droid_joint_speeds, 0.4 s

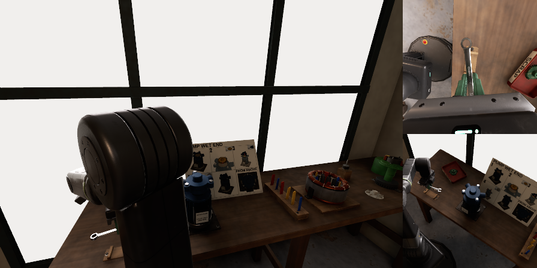R joints -44 16 95 0 69 -65, 389 224 874, 1 1 -100, 95 33 1, 12. Torso joints 264. Base. Camera -77 -8 1350, 95 -9 -30, -10 -100 0

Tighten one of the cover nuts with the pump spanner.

[0.23, -0.33, -0.34, 0.01, 0.69, -1.21, 1.00, 0.000, 0.000, 0.000, 0.000]
